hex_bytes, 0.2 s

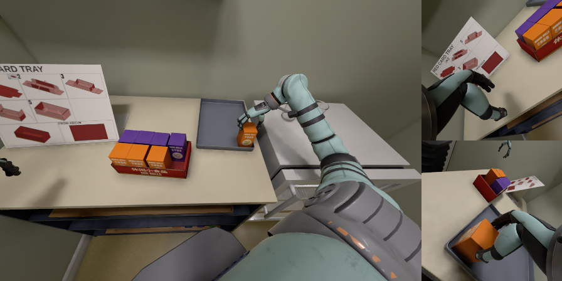R 188 398 421, 0 100 0, -100 0 -4, 56, tips 13 5 104, 17 74 105, 3 74 105. L -458 345 133, 0 100 0, 17 0 -99, 49, tips 13 -9 104, 17 -71 105, 3 -70 105. Base. Head -30 43. Camera 507, 5 76 65, 100 -7 0

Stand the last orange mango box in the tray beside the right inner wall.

8008008008008008008918018618008007C87FF8007E9800800800800800800800643800800800800800800800800800800800800800800
